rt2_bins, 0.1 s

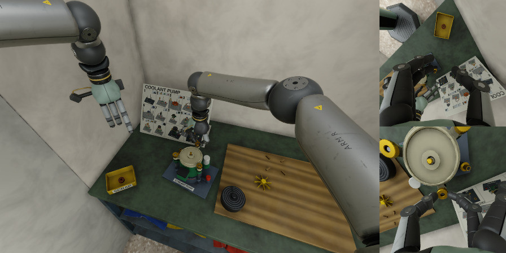R 633 -47 1027, -1 1 -100, 65 76 0, 18, tips 0 -19 145, 23 102 129, 0 17 147, -23 102 129. L 588 250 1225, 0 0 -100, 87 49 0, 35, tips 0 27 145, 23 -26 146, 0 -26 146, -23 -103 129. Base. Head -1 45. Camera 138 -1 1626, 70 -1 -71, -2 -100 0

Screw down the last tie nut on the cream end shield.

0 128 128 128 128 127 89 248 128 128 128 128 128 128 128 128 128 128 128 128 128 128 128 128 128 128 184 128 128 128 128 128 128 128 128 128 128 128 128 128 128 128 128 128
